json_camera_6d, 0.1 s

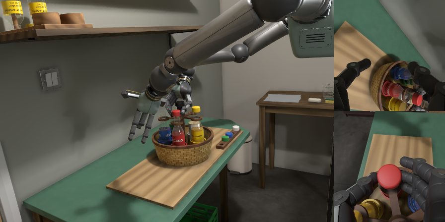R 43 2 1149, -23 85 -48, -92 -4 39, 29, tips 0 -24 144, 23 25 147, 0 23 145, -23 26 147. L -101 17 961, -39 48 79, 4 -84 54, 58, tips 0 38 145, 23 -101 131, 0 -37 147, -23 -102 129. Camera 564, -9 -96 -26
{"right": {"position": [0.043, 0.002, 1.149], "rotation": [-0.311, -0.528, -0.790, -0.921, -0.036, 0.387], "gripper": 0.029, "thumb": [0.000, -0.024, 0.144], "index": [0.023, 0.025, 0.147], "middle": [0.000, 0.023, 0.145], "ring": [-0.023, 0.026, 0.147]}, "left": {"position": [-0.101, 0.017, 0.961], "rotation": [-0.921, -0.241, -0.305, 0.042, -0.842, 0.538], "gripper": 0.058, "thumb": [0.000, 0.038, 0.145], "index": [0.023, -0.101, 0.131], "middle": [0.000, -0.037, 0.147], "ring": [-0.023, -0.102, 0.129]}}

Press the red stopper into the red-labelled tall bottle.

{"right": {"position": [0.046, 0.020, 1.155], "rotation": [-0.326, -0.507, -0.798, -0.920, -0.025, 0.392], "gripper": 0.015, "thumb": [0.000, 0.007, 0.129], "index": [0.023, 0.025, 0.147], "middle": [0.000, -0.023, 0.117], "ring": [-0.023, 0.026, 0.147]}, "left": {"position": [-0.103, 0.018, 0.961], "rotation": [-0.922, -0.238, -0.305, 0.040, -0.842, 0.538], "gripper": 0.058, "thumb": [0.000, 0.039, 0.145], "index": [0.023, -0.103, 0.128], "middle": [0.000, -0.038, 0.147], "ring": [-0.023, -0.102, 0.130]}}
